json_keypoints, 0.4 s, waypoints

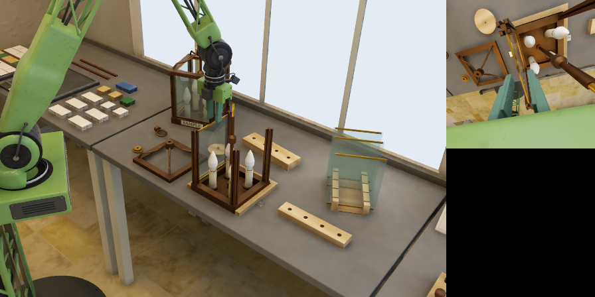R 669 35 239, 0 0 -100, 51 -86 0, 26. Base. Camera 258 -1290 1029, 27 80 -54, 95 -31 2
{"arm": {"points": [668.6, 34.6, 359.2, 657.3, 54.6, 239.2, 680.9, 15.1, 239.2]}, "base": [0.0, 0.0, 0.000]}

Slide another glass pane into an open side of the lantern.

{"arm": {"points": [744.0, 18.2, 383.1, 736.0, 40.8, 263.2, 752.2, -2.3, 262.9]}, "base": [-0.1, 0.1, 0.000]}
